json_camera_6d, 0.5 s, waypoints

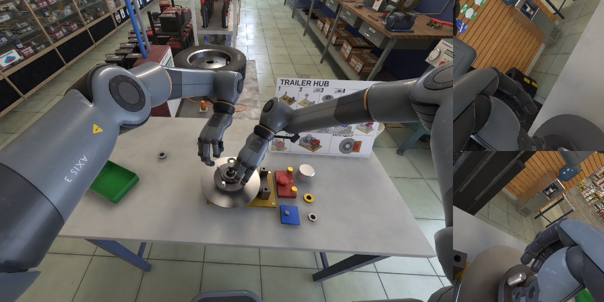R 58 79 608, -29 69 67, -48 50 -72, 32, tips 17 23 124, 26 71 124, 6 71 125, -13 40 66. L -42 17 590, 8 83 55, 49 -51 70, 32, tips 17 -22 124, 26 -71 125, 6 -71 125, -13 -40 67. Head -2 49. Camera 1480, 0 -66 -75
{"right": {"position": [0.058, 0.079, 0.608], "rotation": [0.830, 0.525, -0.187, -0.478, 0.499, -0.723], "gripper": 0.032, "thumb": [0.017, 0.023, 0.124], "index": [0.026, 0.071, 0.124], "middle": [0.006, 0.071, 0.125], "ring": [-0.013, 0.040, 0.066]}, "left": {"position": [-0.042, 0.017, 0.590], "rotation": [-0.866, -0.212, 0.453, 0.493, -0.512, 0.704], "gripper": 0.032, "thumb": [0.017, -0.022, 0.124], "index": [0.026, -0.071, 0.125], "middle": [0.006, -0.071, 0.125], "ring": [-0.013, -0.040, 0.067]}, "head": [-0.038, 0.851]}

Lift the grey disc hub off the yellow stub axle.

{"right": {"position": [0.058, 0.085, 0.614], "rotation": [0.830, 0.526, -0.184, -0.479, 0.504, -0.719], "gripper": 0.032, "thumb": [0.017, 0.023, 0.124], "index": [0.026, 0.071, 0.124], "middle": [0.006, 0.071, 0.124], "ring": [-0.013, 0.040, 0.066]}, "left": {"position": [-0.042, 0.018, 0.590], "rotation": [-0.866, -0.212, 0.453, 0.493, -0.512, 0.704], "gripper": 0.032, "thumb": [0.017, -0.022, 0.124], "index": [0.026, -0.071, 0.125], "middle": [0.006, -0.071, 0.125], "ring": [-0.013, -0.040, 0.067]}, "head": [-0.037, 0.850]}
